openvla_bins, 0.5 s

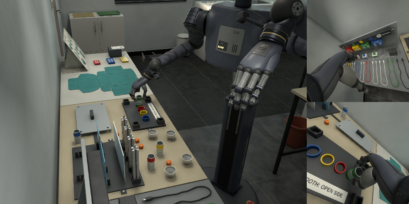R -86 -22 1647, -1 88 48, -96 13 -25, 35, tips 16 22 124, 24 72 125, 7 71 125, -10 40 62, -22 40 57. L 235 -18 691, -1 88 48, 70 -34 63, 96, tips 15 12 123, 21 -106 124, 4 -106 125, -13 -107 122, -28 -104 102. Base. Camera 1638, 1 -88 -48

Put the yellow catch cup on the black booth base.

129 110 116 128 127 127 115 128 125 128 128 131 128 128 132 128 128 128 131 128 127 129 128 128 128 128 128 128 255 128 128 128 128 128 128 128 128 128 128 128 128 128 128 128 128 128 128
